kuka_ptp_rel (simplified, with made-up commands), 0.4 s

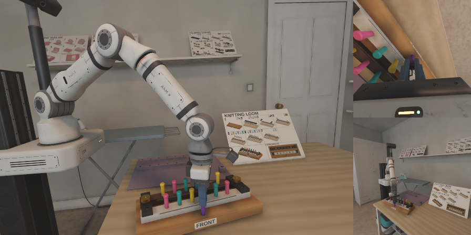R joints 25 58 83 0 39 -7, 625 -259 85, 0 0 -100, -30 -95 0, 11. Torso joints 604. Base. Camera 550 -695 406, 2 99 -15, 100 -3 -6

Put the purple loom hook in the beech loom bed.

PTP_REL {A1 0.02, A2 0.22, A3 0.19, A4 0.06, A5 -0.79, A6 -0.56}
GRIP(22.5)
